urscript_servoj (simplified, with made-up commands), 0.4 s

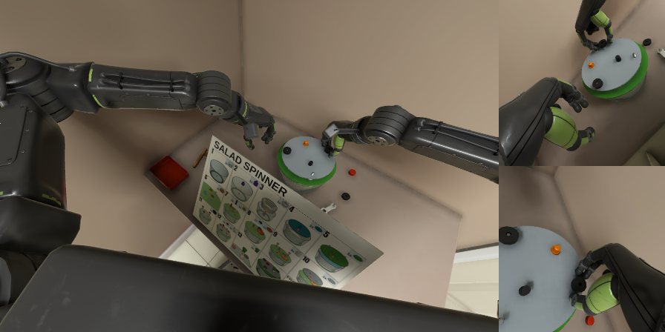R joints 84 54 -95 112 53 -59 57, 506 -190 141, -1 0 -100, 98 22 -1, 31, tips 15 24 124, 24 69 125, 6 70 125, -10 40 66, -22 39 59. L joints 95 39 -99 115 69 -51 38, 452 36 196, 1 0 -100, -67 74 -1, 34, tips 15 -23 124, 23 -71 125, 6 -71 125, -10 -40 66, -21 -39 60. Torso joints 448. Base. Head 9 56. Camera 94 10 605, 55 8 -83, 15 -99 0
right: servoj([1.4577, 0.9435, -1.6553, 1.9604, 0.9181, -1.0290, 0.9922])
right: rq_move(174)
right: set_thumb([0.015, 0.024, 0.124])
right: set_index([0.024, 0.069, 0.125])
right: set_middle([0.006, 0.070, 0.125])
right: set_ring([-0.010, 0.040, 0.066])
right: set_little([-0.022, 0.039, 0.059])
left: servoj([1.6647, 0.6738, -1.7337, 2.0128, 1.2001, -0.8941, 0.6583])
left: rq_move(166)
left: set_thumb([0.015, -0.023, 0.124])
left: set_index([0.023, -0.071, 0.125])
left: set_middle([0.006, -0.071, 0.125])
left: set_ring([-0.010, -0.040, 0.066])
left: set_little([-0.021, -0.039, 0.060])
set_torso([0.448])
set_base([0.000, 0.000, 0.0000])
set_head([0.1498, 0.9781])

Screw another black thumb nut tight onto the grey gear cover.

right: servoj([1.5180, 0.9780, -1.7163, 1.7875, 1.4988, -0.7530, 0.0072])
right: rq_move(173)
right: set_little([-0.021, 0.039, 0.060])
left: servoj([1.6664, 0.6732, -1.7331, 2.0120, 1.2029, -0.8953, 0.6571])
left: rq_move(165)
left: set_thumb([0.016, -0.023, 0.124])
set_base([0.000, 0.000, -0.0002])
